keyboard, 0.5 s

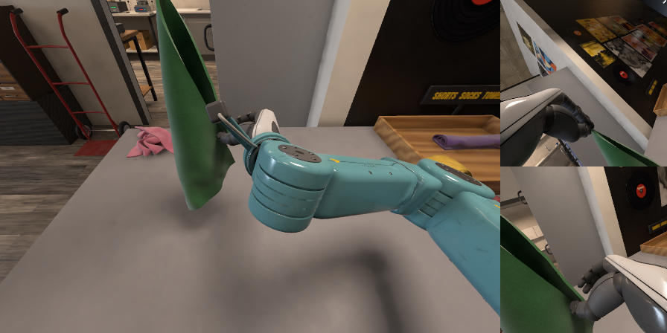R -38 207 326, -69 43 58, 62 -7 78, 26, tips 15 26 124, 21 67 125, 4 66 125. L -118 -3 326, 42 71 57, -42 70 -57, 0, tips 13 -45 123, 22 -48 125, 4 -44 124. Base. Head 0 43. Camera 1283, 0 68 73, 100 0 0

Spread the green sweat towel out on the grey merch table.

R> x13 thumb 0 4 0 index 0 -6 0 middle 0 -7 0
